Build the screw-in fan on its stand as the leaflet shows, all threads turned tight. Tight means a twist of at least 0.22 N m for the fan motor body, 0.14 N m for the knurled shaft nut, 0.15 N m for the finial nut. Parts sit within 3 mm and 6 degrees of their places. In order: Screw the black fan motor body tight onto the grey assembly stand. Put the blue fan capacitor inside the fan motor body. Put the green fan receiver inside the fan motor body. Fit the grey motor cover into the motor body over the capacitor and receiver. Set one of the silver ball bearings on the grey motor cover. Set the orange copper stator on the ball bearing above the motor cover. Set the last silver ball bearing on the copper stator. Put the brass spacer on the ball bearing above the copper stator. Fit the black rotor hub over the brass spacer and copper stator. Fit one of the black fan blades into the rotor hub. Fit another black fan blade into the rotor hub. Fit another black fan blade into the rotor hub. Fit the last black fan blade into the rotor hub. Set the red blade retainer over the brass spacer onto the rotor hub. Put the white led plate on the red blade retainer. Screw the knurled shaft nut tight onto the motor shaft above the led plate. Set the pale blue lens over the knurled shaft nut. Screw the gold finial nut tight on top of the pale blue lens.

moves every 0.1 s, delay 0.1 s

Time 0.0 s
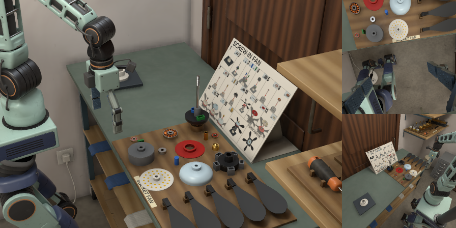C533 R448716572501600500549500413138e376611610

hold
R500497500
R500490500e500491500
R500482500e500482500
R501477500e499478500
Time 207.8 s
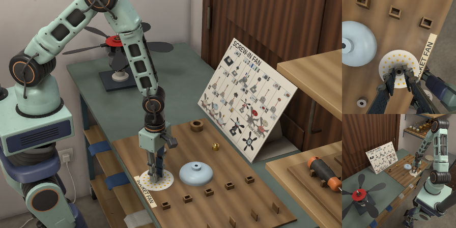C533 R483775582501600501444501417023e451622584

hold
R500492500
R500482501
R498470505500499501500
R496461513500497501500
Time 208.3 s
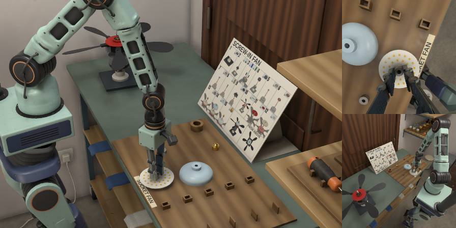C533 R483771582501600501444501417022e448619585

R493461528500493500500
R489468542500489500500
R487475551500487500500
R486479556500486501500
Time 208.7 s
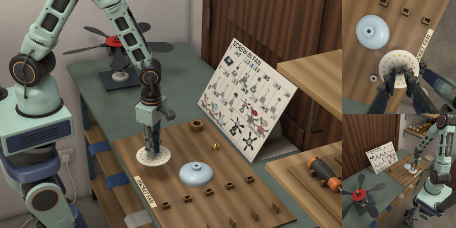C533 R480755593501600500453501412022e435608593

R485480557500486501500
R485481557501485501500
R485481557501485500500e483492513
R486481558501486500500e485494512
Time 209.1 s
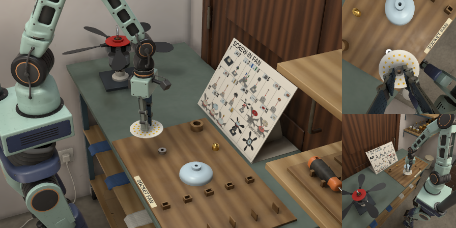C533 R473746618501600500473500404022e425603604

R486480558501486501500
R486481557501485501500
R486480558501485500500
R486480558501486500500
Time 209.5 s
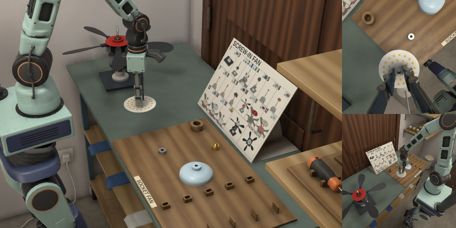C533 R467737644501600500495500400022e419601610

R486481558501486501500
R486481558501485501500
R486481557501485500500
R486480558501485500500
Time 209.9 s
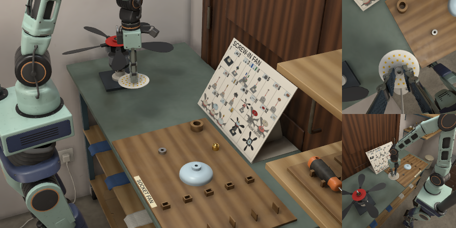C533 R461728669500600500517500401022e418601616

R486480558501486500500
R486481558501486500500
R485481558501485500500e516513524
R485480558500485500500
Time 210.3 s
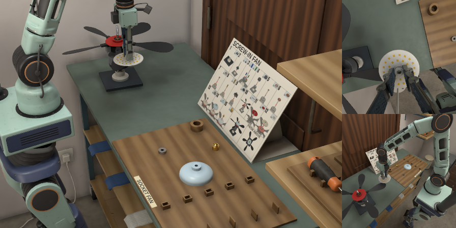C533 R454719695500600501538501408022e423604625

R486480558501486500500
R485480559501486500500
R485481558501485500500
R485481557501485500500
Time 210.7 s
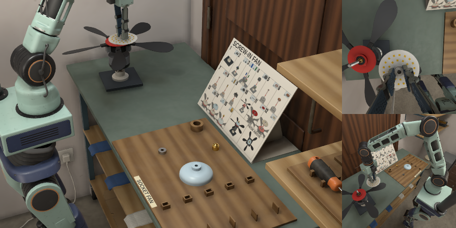C533 R447710721500600500558500419022e429612639

R486481557501486500500
R487484553501487500500
R490500538501491500500
R495516522501495500500
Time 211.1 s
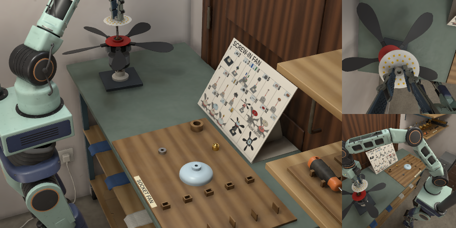C533 R441703745499600500574501433022e429625658

R499521509
R501517503
R501509500
hold
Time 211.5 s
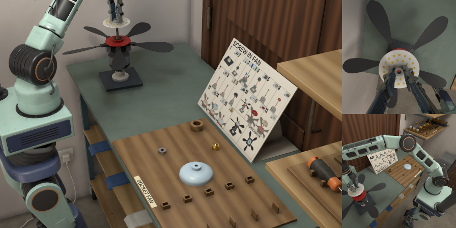C533 R440710751499600501577501436022e429630664

R500500499
hold
hold
R500501500
R500503500
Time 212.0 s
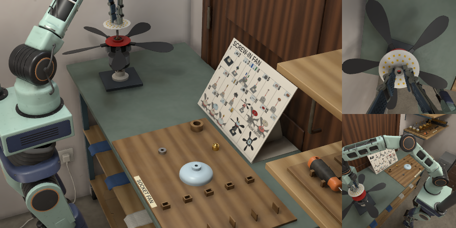C533 R440711751499600501577501436022e429630663

R500505500
R500506500
R500505500
R500504500
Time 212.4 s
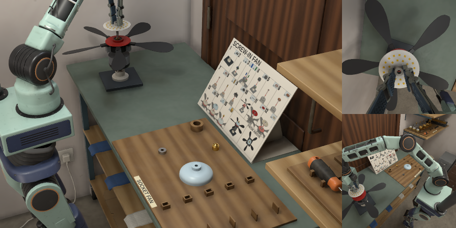C533 R440713751499600501577501436022e430631663

R500503500
hold
hold
R500506500e504502499
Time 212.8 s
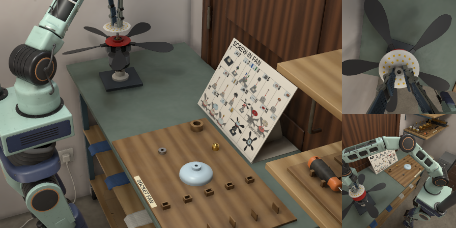C533 R440714751499600501577501436022e430631664

R500513500e505504500
R500520500e504505501
R500523500
R500519500
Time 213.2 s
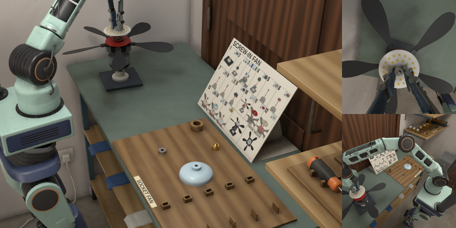C533 R440719751499600501577501436022e431632664

R500513500
R500508500
R500507499
hold
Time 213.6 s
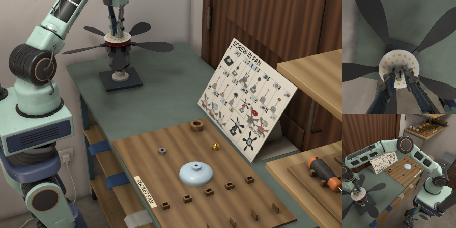C533 R440726751499600501577501436022e432634665

R501502500
hold
hold
R500500500
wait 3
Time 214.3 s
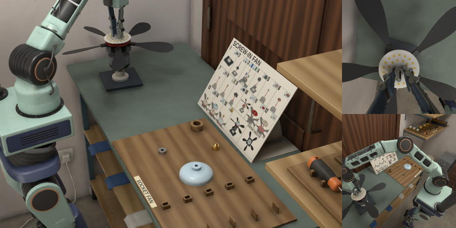C533 R440726751499600501577501436022e432634665

R500500500500500500521
hold
hold
hold
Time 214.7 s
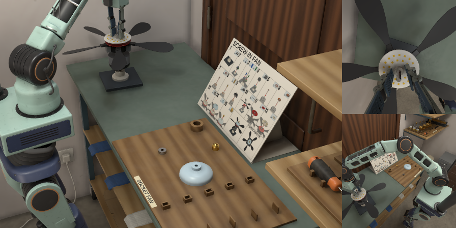C533 R440726751499600501577501436040e432634665

hold
hold
R500498500
R500491500
R501481499
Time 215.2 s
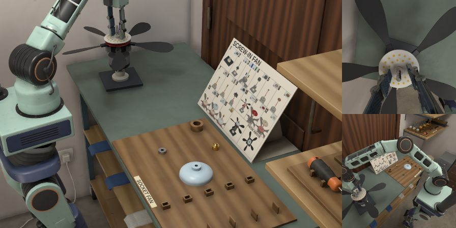C533 R440725751499600501577501436044e432634665

R501468497500499500500
R503462490500498500500
R509467475500496500500
R514480461500494500500
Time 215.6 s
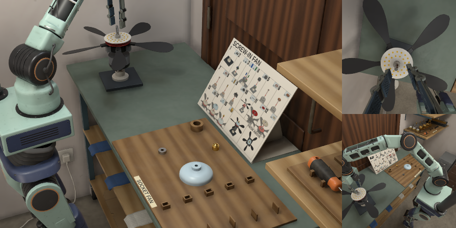C533 R441712747499600501579501438044e431629661

R518498451500493500500
R520512446499492500500e509477458
R520518444499491500500e508481459
R521520443499491500500
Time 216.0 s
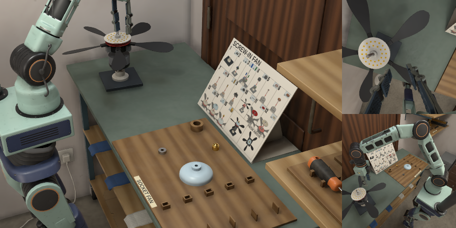C533 R449712725500600502585501448044e433617644

R520519443499491501500
R520519443499491501500
R520519445499492500500
R520520444499492500500
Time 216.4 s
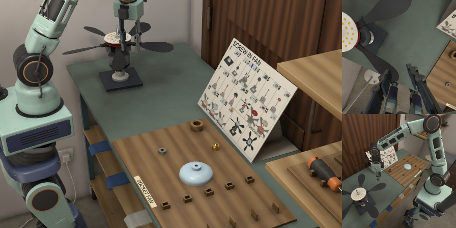C533 R458720700500600502592501460044e433610627

R520519444499491500500
R520519444499491500500e500496472
R520518444499492500500e502498473
R520519444499492500500
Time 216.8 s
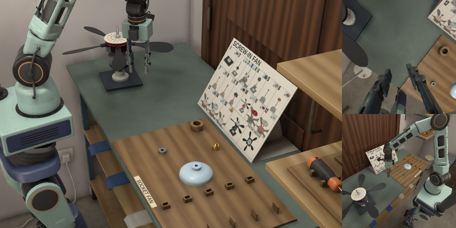C533 R467729675500600502596501472044e432607614

R520519445499491500500
R520519445499491500500
R520519445500491500500
R520519445500491499500
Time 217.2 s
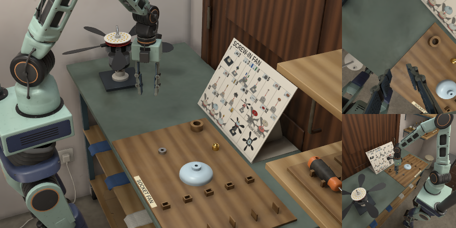C533 R476738651500600501599501486044e433607603

R519519444499492499500e509508472
R519522447499492500500e513511472
R516528456500493500500e517515478
R512535466499495500500e522518485
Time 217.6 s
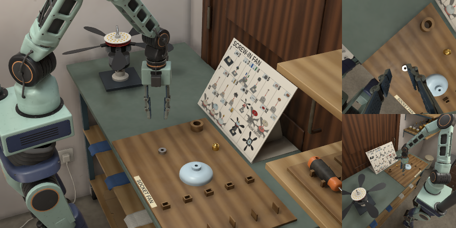C533 R484747627500600502600500498044e438610591

R508540480499497499500
R505539491
R502529498
R500517500
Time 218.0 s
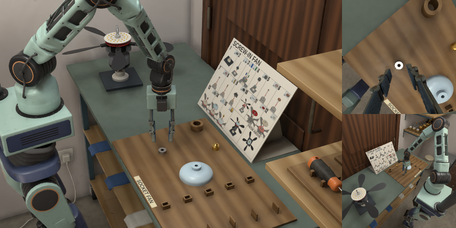C533 R487764619500600501600500502044e449619586

R499507500
hold
R500500500
hold
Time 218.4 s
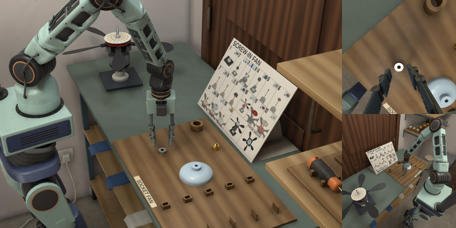C533 R487767619501600501600499502044e452622588

R500503500
R500510500
R501516500
R500518501
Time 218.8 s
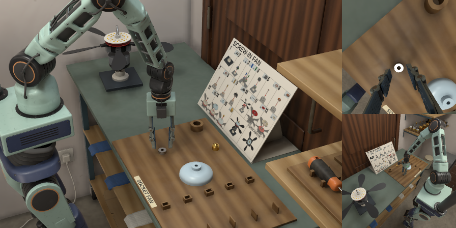C533 R487770619501600501600499502044e453623589

R500515500
R500508500
hold
hold
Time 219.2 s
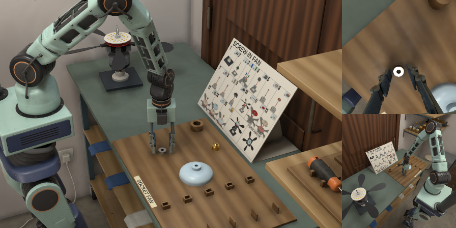C533 R487775619501600501600499502044e457627591

R500500501500499500460
R500500501500499500460
R500500500500500500460
R500500500500500500465
hold
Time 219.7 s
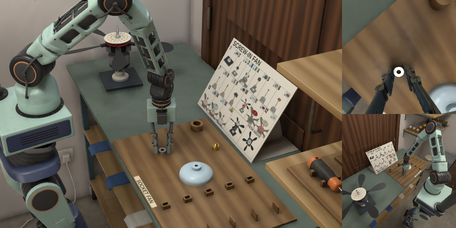C533 R487775619501600501600499503027e457627591

hold
hold
hold
R500491500
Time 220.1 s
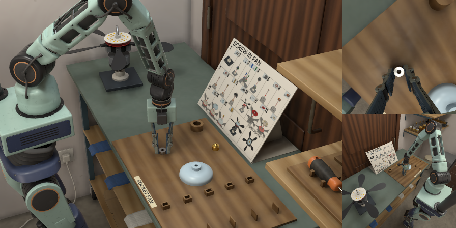C533 R487775619501600501600499503026e457627591

R499481502500499500500
R495472513500492500500
R489467527500483500500
R485467541500474501500
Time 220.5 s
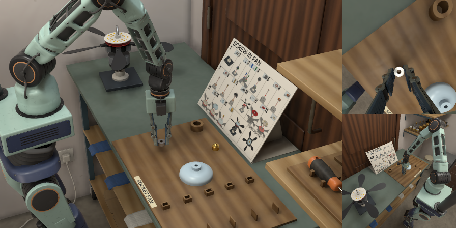C533 R486766623501600501599499512026e453622590

R482471550500468501500
R481473555500465501500e495494512
R480474556500464500500e498497512
R480474555500465500500
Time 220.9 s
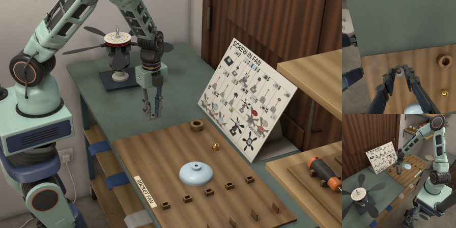C533 R478753645500600500582499557026e447616595

R480473555500465501500
R481473555500465501500
R481474555501465501500
R481474555501466500500
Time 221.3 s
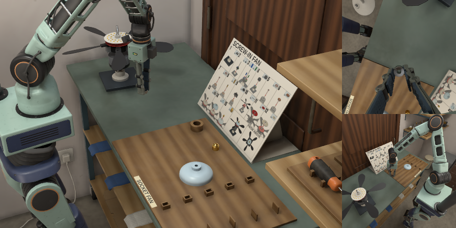C533 R469741670500600500541500591026e448616602

R481473555501465500500e512511522
R480473556500465500500e513514525
R480473555500465501500
R480473556500465500500
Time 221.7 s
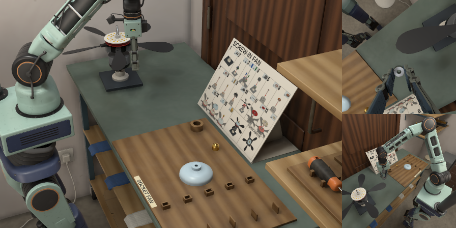C533 R460729694500600500489500599026e452621613

R480473556501465500500
R480473556501465500500
R480472555501465500500
R480473555501465500500
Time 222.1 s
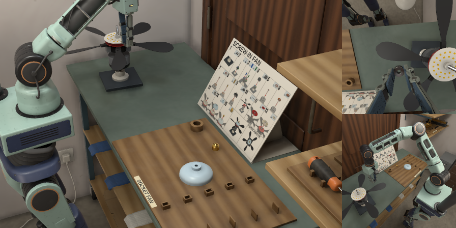C533 R451716719500600500439499579026e455628630

R480473555501465500500
R480473555501465500500
R482478550501469500500
R487495537501477500500e484520535
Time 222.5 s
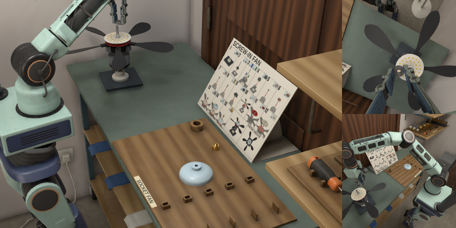C533 R443705742499600500407499538026e449637651

R493513521501487499500e495517519
R499519509501494500500
R501516502
R501510500501500500500
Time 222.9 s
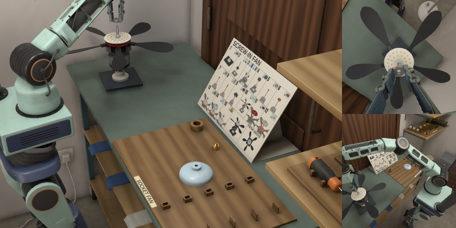C533 R440709750499600500402499520026e445644663

hold
hold
hold
R500500500
R500502500
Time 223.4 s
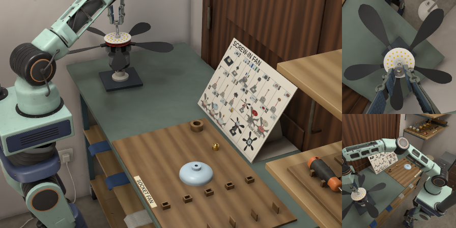C533 R440711751499600501402499521026e446645662

R500504500
R500505500
R500505500
R500505500
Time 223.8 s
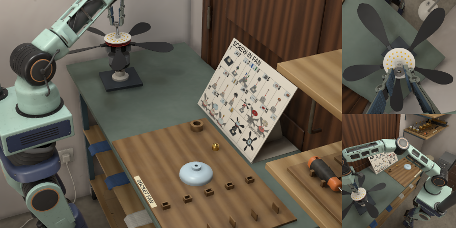C533 R440713751499600501402499521026e446645662

R500504500
R500503500
hold
hold
